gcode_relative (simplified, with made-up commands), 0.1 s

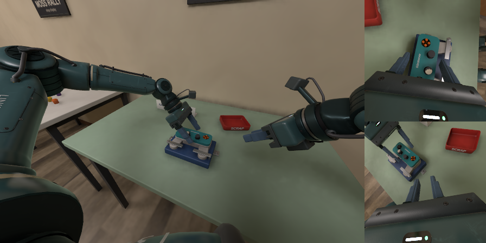R 419 -83 157, 43 49 -75, 73 -68 -2, 27. L 477 99 69, -7 -63 -78, -99 11 0, 76. Base. Head 18 35. Camera 113 27 390, 77 25 -58, 31 -95 0

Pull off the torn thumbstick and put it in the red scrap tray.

T2 G91 G1 X0.0 Y0.0 Z0.0 A0.0 B0.0 C0.0 S36.0
